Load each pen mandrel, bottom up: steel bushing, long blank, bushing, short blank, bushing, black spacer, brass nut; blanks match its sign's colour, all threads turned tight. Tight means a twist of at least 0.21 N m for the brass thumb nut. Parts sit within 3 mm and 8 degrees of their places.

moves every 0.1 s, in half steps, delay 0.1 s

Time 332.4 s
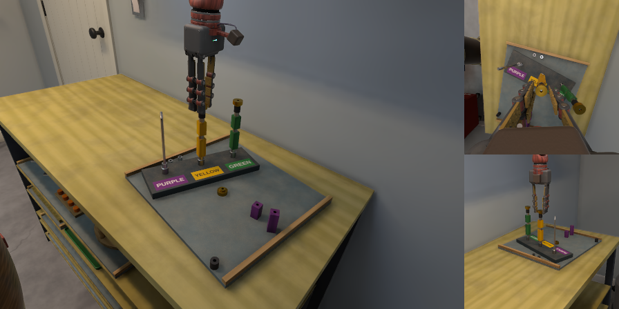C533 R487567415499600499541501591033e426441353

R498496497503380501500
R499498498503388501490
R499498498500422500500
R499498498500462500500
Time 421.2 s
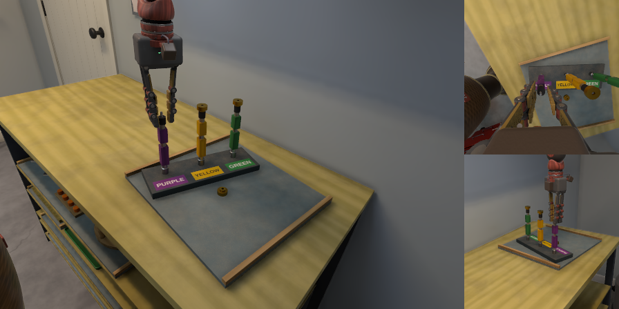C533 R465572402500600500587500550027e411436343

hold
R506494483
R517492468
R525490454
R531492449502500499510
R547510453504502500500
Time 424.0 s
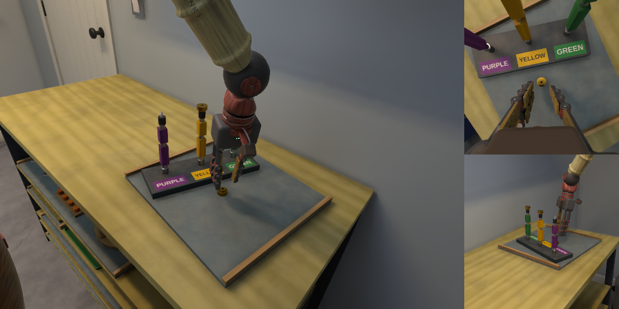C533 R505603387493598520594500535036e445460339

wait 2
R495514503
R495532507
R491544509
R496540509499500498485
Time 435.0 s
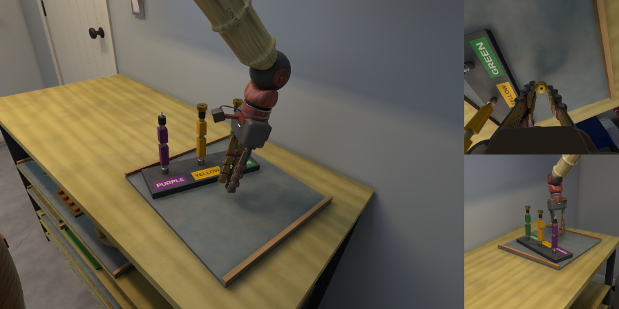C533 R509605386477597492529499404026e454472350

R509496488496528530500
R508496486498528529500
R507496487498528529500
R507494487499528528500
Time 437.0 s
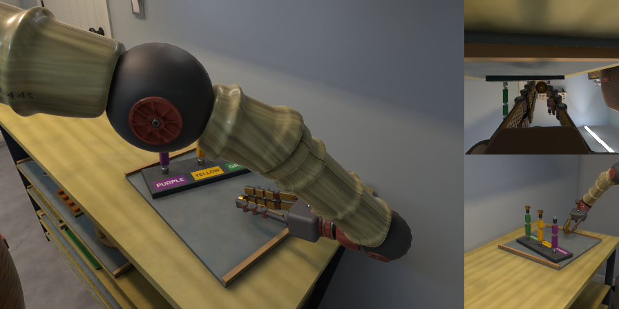C533 R520607370425530559438500421026e484529318

R495528498
R495516498
R495504498
hold
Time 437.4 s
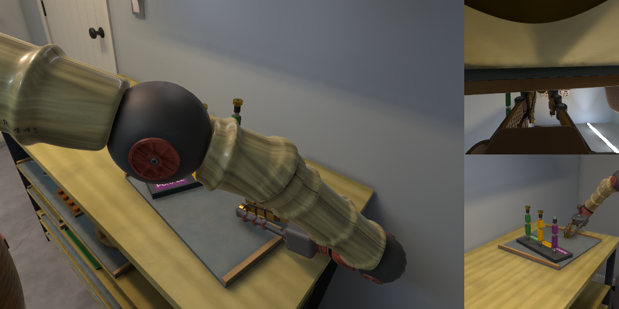C533 R520613370426528561436500423026e484536316

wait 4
R495496498
hold
hold
hold
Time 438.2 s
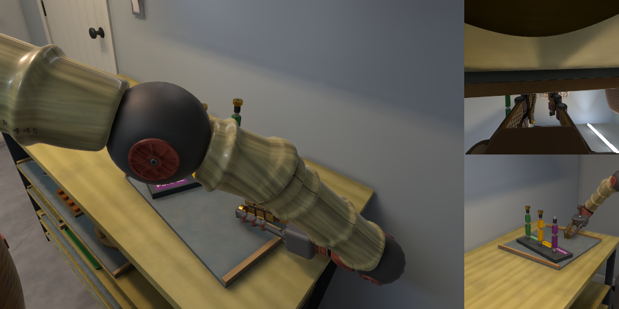C533 R520614370426528561436500423026e484536316

R496496500500500500517
hold
hold
hold
hold
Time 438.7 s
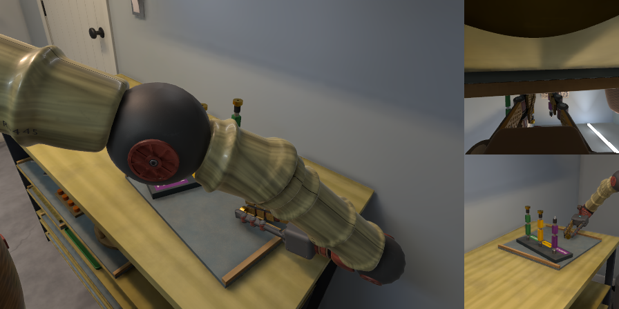C533 R520614370426528561436500423032e484536316

hold
hold
hold
R506488490
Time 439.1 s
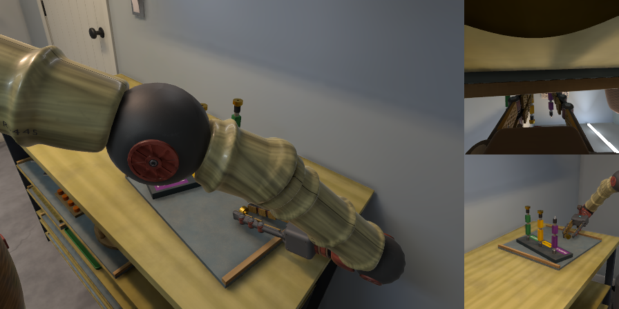C533 R520614370426528561436500423043e484537316

R515480482
R521470477498500497500
R519466480496500493500
R510462490489500483500
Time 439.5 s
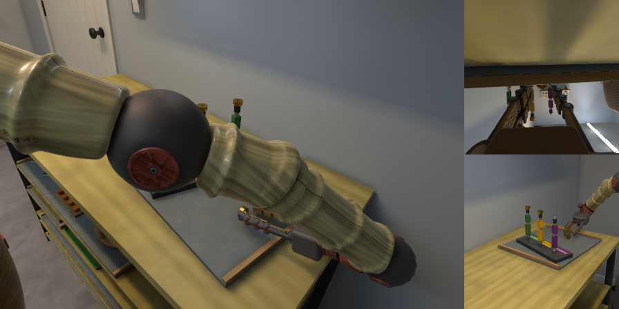C533 R523611367426529561436500423043e484537315

R499466498479502475500
R492466502474500469500
R490468503469500465500
R490470503466500459500
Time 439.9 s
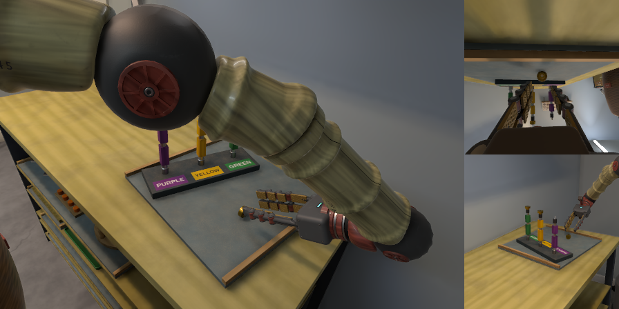C533 R525605366432546557436500423043e484515316

R493466504462500457500
R490468503462498457500
R490468506462498457500
R488470507462500457500
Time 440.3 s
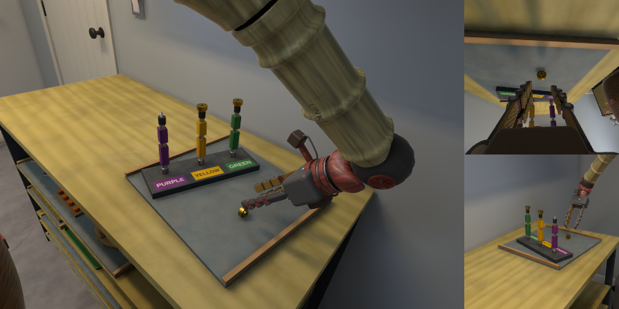C533 R523600367450576542436500424043e474485322

R489470509462500457500
R488472507462500457500
R486472508462500457500
R487470510463500459500
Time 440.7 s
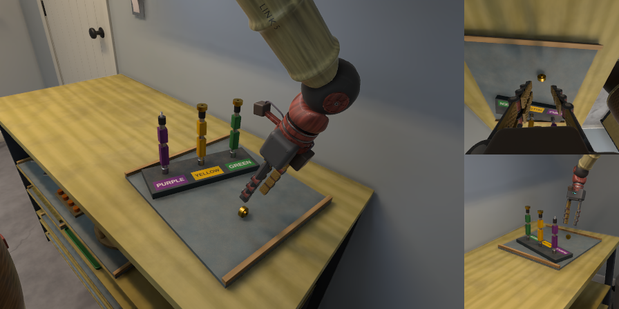C533 R521595368476595521435500424043e459463329

R489472509470500466500
R494478506480500477500
R496490500490500490500
hold
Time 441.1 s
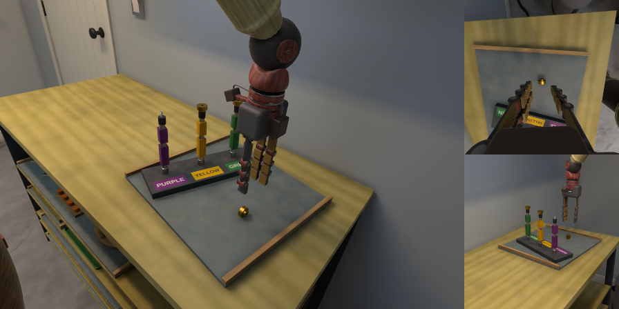C533 R519590370500600501435501424043e447453336

hold
hold
R496494500
R492500502498500497493
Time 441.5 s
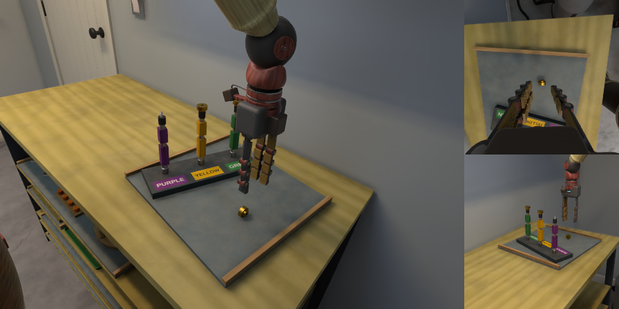C533 R520590370501600499435500424043e446452336

R488508507494500494500
R480522513486500487500
R472534520478500478500
R469542522477500476500
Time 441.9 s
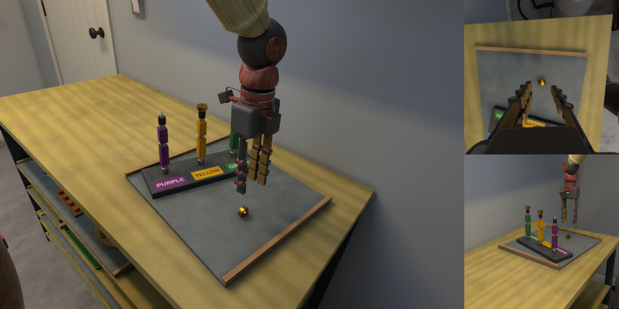C533 R518592371506600495435500424043e445453339

R475540521484500479500
R485534510491500489500
R492524502
R499512498
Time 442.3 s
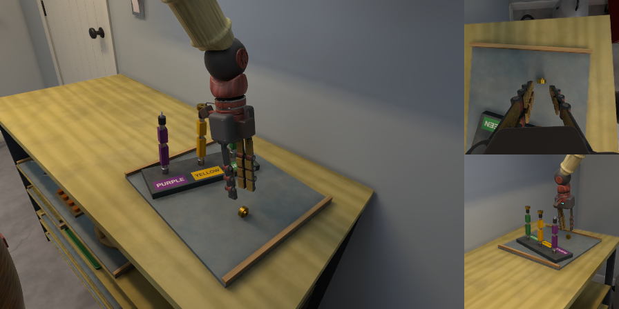C533 R513601375519597483435499424036e441457347

hold
hold
hold
hold
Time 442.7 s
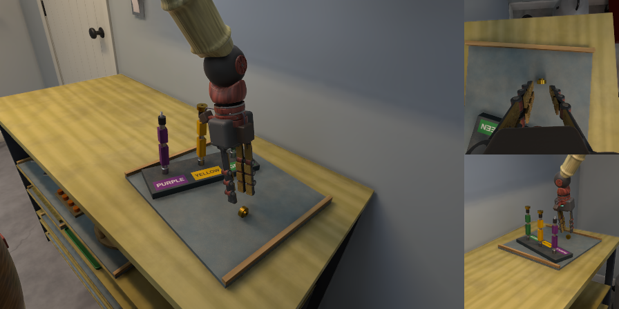C533 R513603375519597483435500424036e442458348

R500514496499500498500
R503532494
R504546491
R505540493500500500486
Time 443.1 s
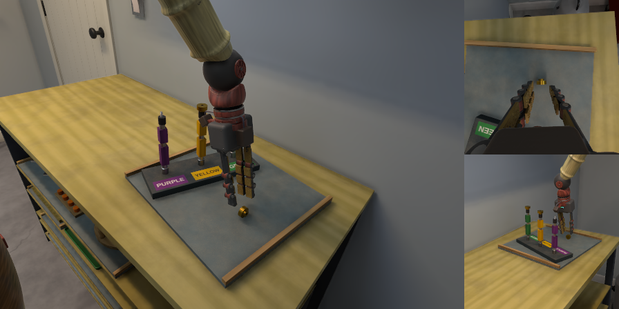C533 R514606375519597483435500424036e443461348

R503528494
R500514496501500497500
R498504497
hold
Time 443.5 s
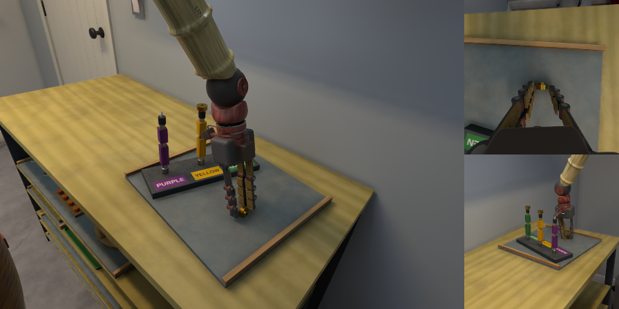C533 R515613374519597483435500424031e446465349

hold
hold
R497498499500500500495
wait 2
R497482499
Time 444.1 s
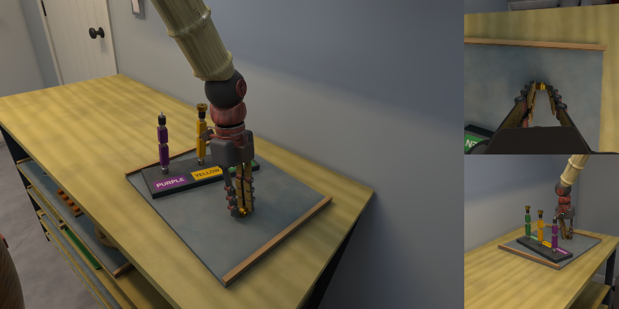C533 R515614374520596483435500424026e446466349

R497468499501500502500
R500462500507500508500
R499470498512502514500
R503478496522504522500
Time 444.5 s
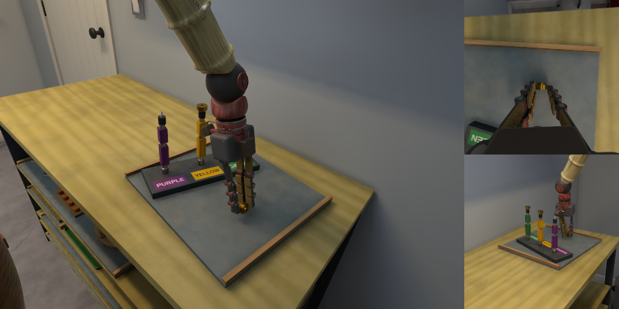C533 R515609374518597484435500424026e445463348

R503486496524504528500
R504488495528504530500
R503490496528504530500
R503488496531506531500
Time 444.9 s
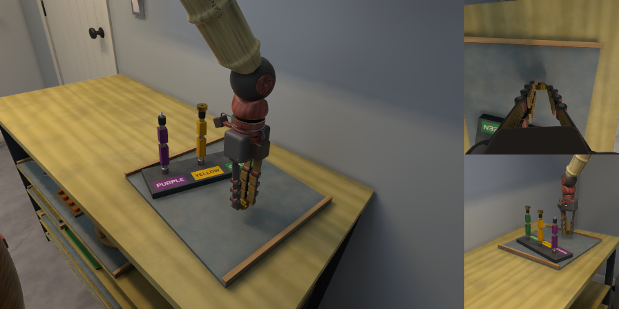C533 R516607373500600499433499426026e451462341

R500490496531506531500
R503488496530504529500
R503490496530504529500
R503492496530504529500
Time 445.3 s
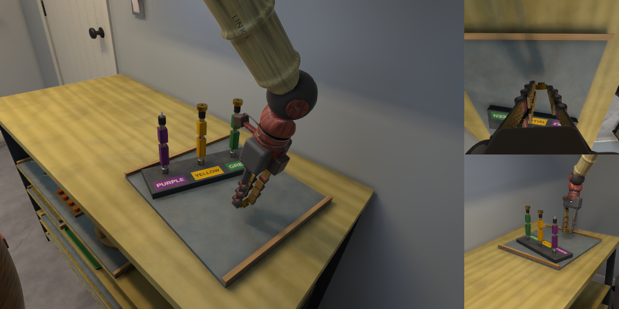C533 R517605372480596519431500428026e459466333

R503492496532506528500
R502496495532506528500
R501498493532504528500
R501502493530504529500
